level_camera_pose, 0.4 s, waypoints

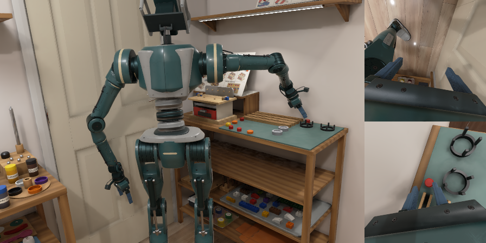R 697 475 1651, 50 85 -15, -31 1 -95, 36. L -383 873 1505, 16 98 12, -62 0 79, 110. Base. Camera 1387, -2 28 96, 100 6 0
R674619663550585485469501405036 L404718626516598512438500579110 B500500500

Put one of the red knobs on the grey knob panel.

R677625659550585485469501405036
